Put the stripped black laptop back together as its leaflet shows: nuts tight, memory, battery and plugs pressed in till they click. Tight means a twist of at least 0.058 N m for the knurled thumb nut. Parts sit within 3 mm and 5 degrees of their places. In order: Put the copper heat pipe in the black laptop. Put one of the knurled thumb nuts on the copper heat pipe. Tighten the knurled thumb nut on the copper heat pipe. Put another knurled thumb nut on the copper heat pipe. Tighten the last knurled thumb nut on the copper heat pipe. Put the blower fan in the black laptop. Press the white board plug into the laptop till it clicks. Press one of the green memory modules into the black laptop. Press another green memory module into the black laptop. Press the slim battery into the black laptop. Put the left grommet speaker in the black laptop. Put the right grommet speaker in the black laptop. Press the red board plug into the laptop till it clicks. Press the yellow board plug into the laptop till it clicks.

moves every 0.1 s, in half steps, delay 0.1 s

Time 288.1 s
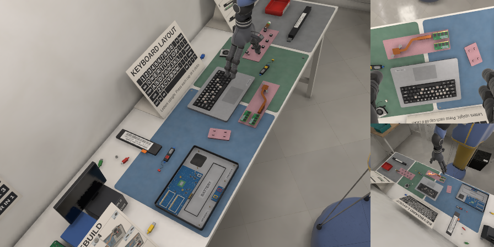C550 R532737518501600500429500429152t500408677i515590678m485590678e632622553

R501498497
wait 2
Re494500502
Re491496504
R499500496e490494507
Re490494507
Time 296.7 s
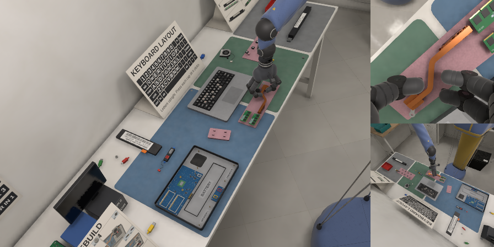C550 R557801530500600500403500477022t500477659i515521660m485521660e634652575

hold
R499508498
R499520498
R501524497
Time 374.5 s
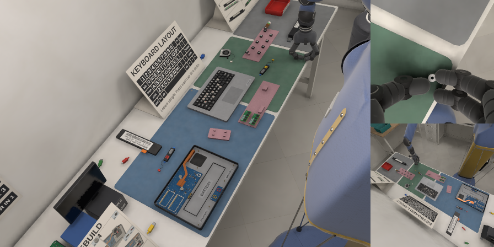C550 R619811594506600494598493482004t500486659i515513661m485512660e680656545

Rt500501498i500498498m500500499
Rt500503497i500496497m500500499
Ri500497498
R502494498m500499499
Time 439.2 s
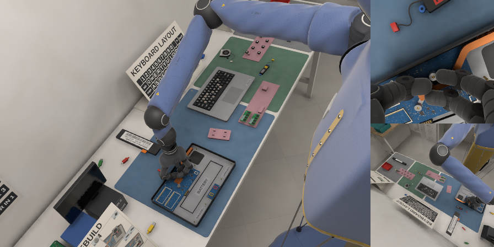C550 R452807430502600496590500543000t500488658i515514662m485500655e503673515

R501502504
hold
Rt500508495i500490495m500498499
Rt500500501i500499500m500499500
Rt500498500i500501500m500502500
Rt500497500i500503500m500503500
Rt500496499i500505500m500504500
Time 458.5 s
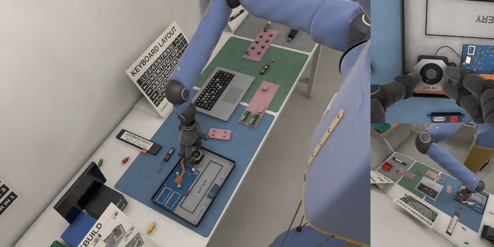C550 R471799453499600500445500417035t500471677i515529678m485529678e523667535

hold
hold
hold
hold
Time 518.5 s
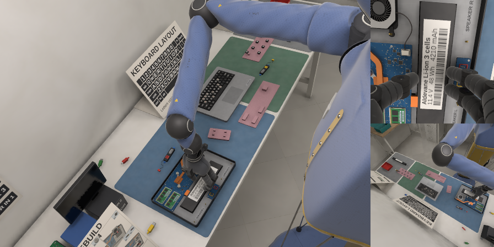C550 R476798417502600501584499445042t500467677i515532678m485532678e498668511

R502496498e503500504
Re502502502
R502498498
R502488498t500508500i500491500m500492500
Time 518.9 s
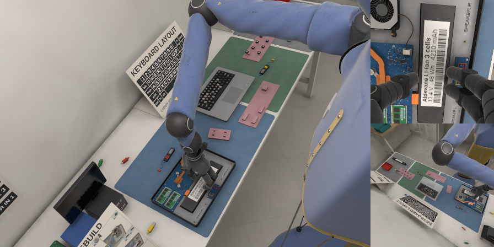C550 R476798417502600501584499445042t500467676i515532678m485532678e498668511

R502472500t500512500i500488500m500488500
R512464518t500512500i500488500m500488500
R528466548t500504500i500497500m500497500
R543476575t500507498i500493498m500494498
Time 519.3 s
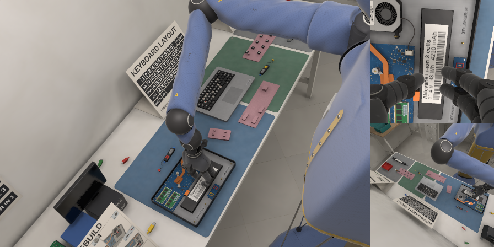C550 R477793419502600501584499445022t500477677i515522678m485522678e500664514

R556490597500502500500t500503500i500496500m500497500
R560498609t500506498i500494498m500495499e602486594
R560498611500502500500t500515494i500488496m500488496e612482592
R560496609t500500501i500499500m500500501e621488589
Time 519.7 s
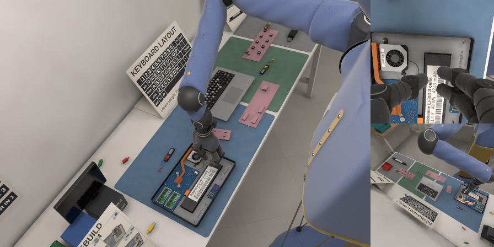C550 R490790443502600501583499444010t500484675i515515677m485517677e524660537

R564498610502502500500t500505499i500495499m500496499e625490580
R562500610502504500500t500492504i500505503m500505503e633492574
R562498610m500502501e640488569
R562498610500502500500t500495502e646488559
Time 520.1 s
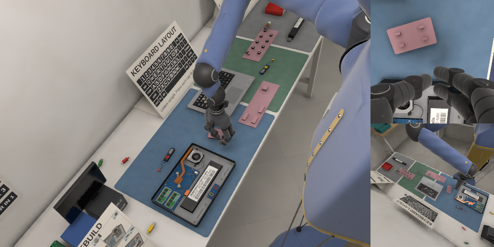C550 R503790468501600501582499443004t500486675i515512677m485514677e553657554

R562496608e650492550
R564498610502502500500e651494542
R562498610e647492533
R562498610502502500500e645494521
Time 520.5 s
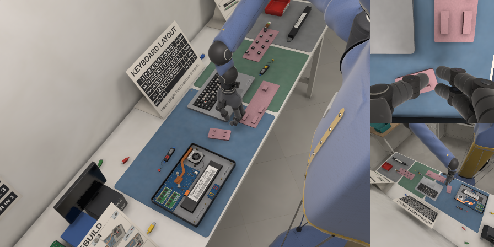C550 R517790493501600500581499442009t500483676i515515678m485515678e586655563

R562496610e645496515
R564496610500504500500e644496505
R566498607e634500496
R564498610502502502500e622500489
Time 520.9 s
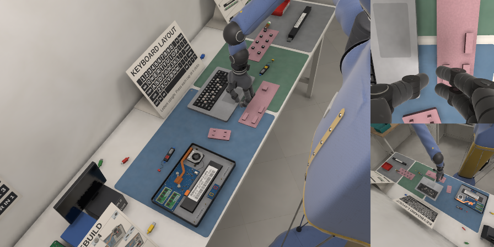C550 R529790515501600499580499440009t500483676i515515678m485515678e610654565

R564498610
R564496610502502500500
R564496608502502500500
R564496608502502500500
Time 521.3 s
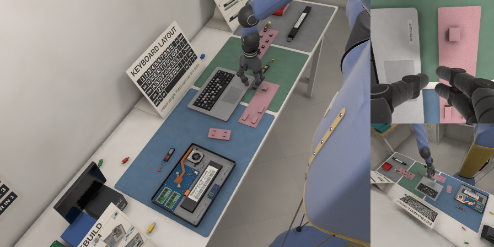C550 R543790540501600499580499439009t500483676i515515678m485515678e636655562

R566498607502502500500
R563498606502502500500
R563498606502502500500
R557506593502502502500
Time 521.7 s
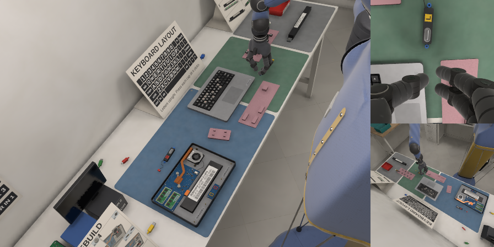C550 R559790568500600499579499438009t500483676i515515678m485515678e656656556

R544526567
R524536540502502500500
R507534515
R502524500
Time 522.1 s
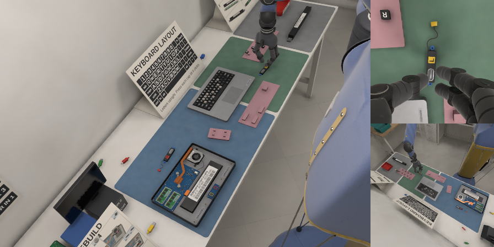C550 R566796581500600499578499437009t500483676i515515678m485515678e657656556

hold
hold
hold
hold
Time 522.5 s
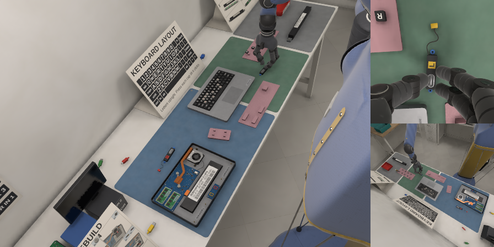C550 R567799581500600500578500437009t500483676i515515678m485515678e656656556

hold
hold
R500496498
hold
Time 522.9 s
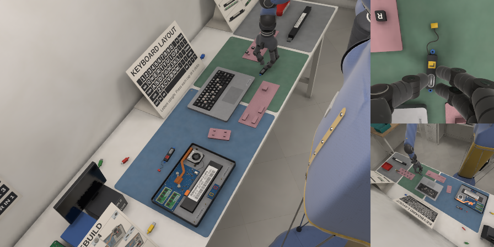C550 R567799581500600500578500437009t500483676i515515678m485515678e656656556

R500496498
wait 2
R501514496
R501528494
R499526496
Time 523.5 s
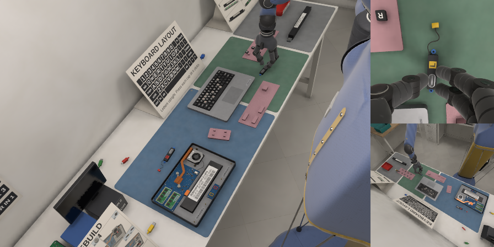C550 R567802581500600499578499437009t500483676i515515678m485515678e654656557

R500518498
hold
hold
R502496498
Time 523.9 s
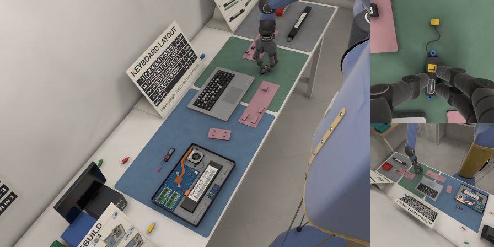C550 R566806581500600499578500437009t500483676i515515678m485515678e653657558

hold
Rt500504500i500496500m500497500
Ri500495500m500496500
Rt500505500i500498500m500496500
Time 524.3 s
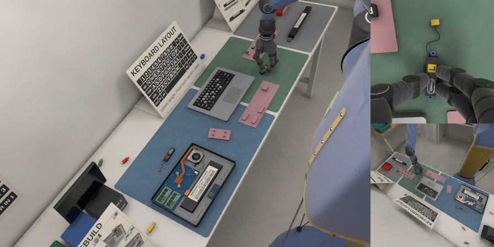C550 R566806581500600500578500437006t500485677i515514679m485514678e653657558

Rt500505500i500500499m500501500
Rt500505500
Rt500502499i500496499m500498500
Rt500505497i500493498m500494498
Rt500508496i500490497m500490497
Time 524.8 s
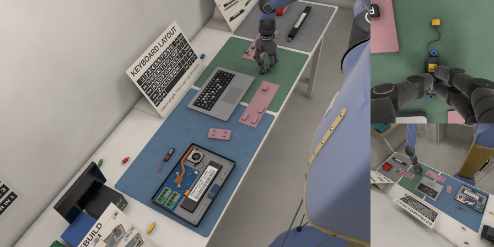C550 R566805581500600500578500437000t500490676i515512678m485512678e653657558

R502498498t500509496i500490497m500491497
R502490498
R500480498
R500470498
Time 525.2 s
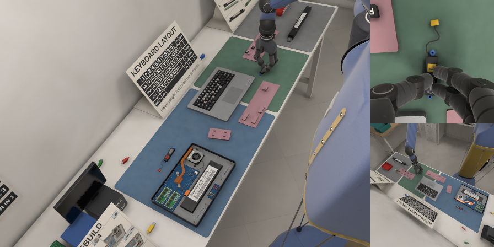C550 R566804581500600500578500437000t500490676i515510678m485510678e654656557

R501466496
R503478495
hold
R500496498
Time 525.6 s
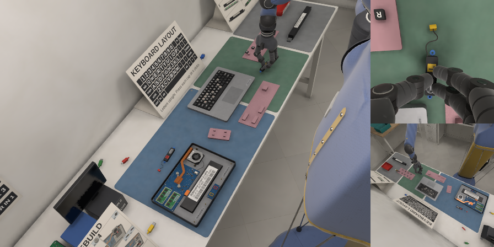C550 R567800581500600500578500437000t500490676i515510678m485510678e656656556

hold
R500496498
hold
hold
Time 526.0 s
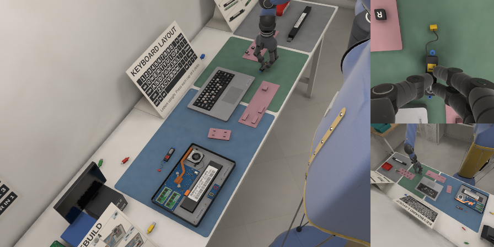C550 R566800581500600500578500437000t500490676i515510678m485510678e656656557

R502480498
R499460496
R493438487
R486428472
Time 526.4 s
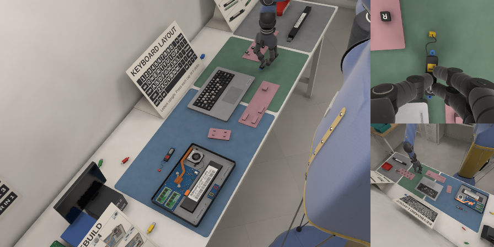C550 R566792580500600500578500437000t500490676i515510678m485510678e659655555

R464446442
R440472412500498498500
R429488396
R430496391500498500500
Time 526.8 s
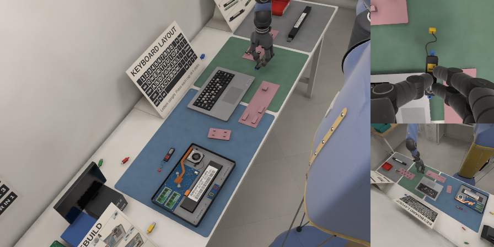C550 R556785566500600500578500438000t500490676i515510678m485510678e656655556

R434498391500498500500
R438496390
R438496390498498500500e413494523
R437496388e404488521
